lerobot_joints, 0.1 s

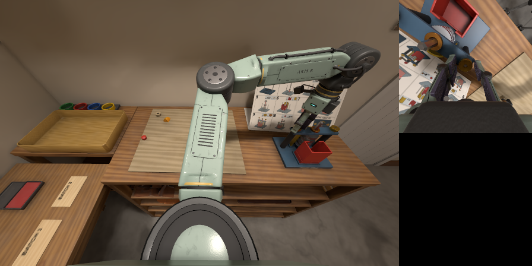R joints 1 109 85 85 -109 -97 55, 607 -396 957, 0 0 -100, -60 80 0, 38. Torso joints 610. Base. Head 0 49. Camera 234 0 1337, 66 0 -75, 0 -100 0
{"j1.pos": 1.0, "j2.pos": 109.3, "j3.pos": 84.6, "j4.pos": 85.4, "j5.pos": -108.8, "j6.pos": -96.7, "j7.pos": 54.7, "grip.pos": 32, "t1.pos": 609.8, "forward.pos": 0.0, "left.pos": 0.0, "turn_left.pos": 0.0, "pan.pos": 0.1, "tilt.pos": 48.6}

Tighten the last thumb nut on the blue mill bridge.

{"j1.pos": 0.8, "j2.pos": 111.3, "j3.pos": 86.9, "j4.pos": 85.6, "j5.pos": -111.1, "j6.pos": -94.6, "j7.pos": 25.8, "grip.pos": 32, "t1.pos": 610.5, "forward.pos": -0.1, "left.pos": 0.0, "turn_left.pos": 0.0, "pan.pos": 0.1, "tilt.pos": 48.6}
